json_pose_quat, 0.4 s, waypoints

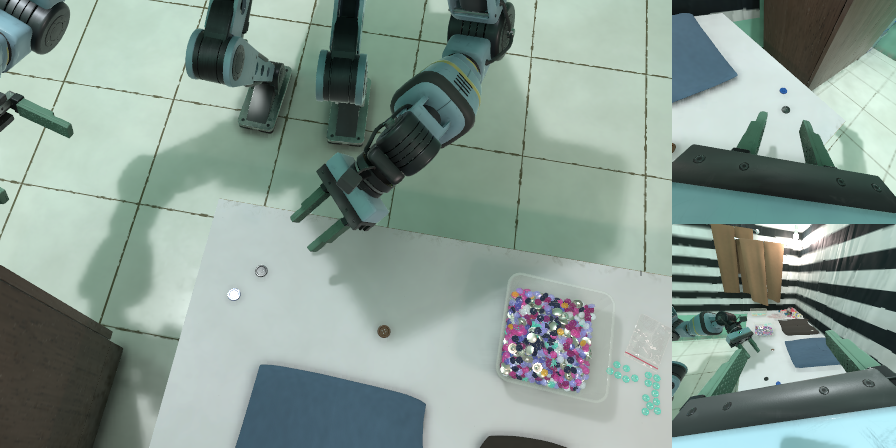R 564 -194 705, 24 97 -7, 94 -22 28, 110. L 509 128 474, 54 -62 -57, -76 -65 -2, 46. Camera 837 239 1376, -36 -7 -93, -19 98 -1
{"right": {"position": [0.564, -0.194, 0.705], "rotation": [0.340, -0.509, -0.526, -0.591], "gripper": 0.110}, "left": {"position": [0.509, 0.128, 0.474], "rotation": [0.187, 0.801, -0.377, 0.425], "gripper": 0.046}}

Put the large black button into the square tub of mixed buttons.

{"left": {"position": [0.540, 0.067, 0.421], "rotation": [0.190, 0.813, -0.374, 0.404]}}
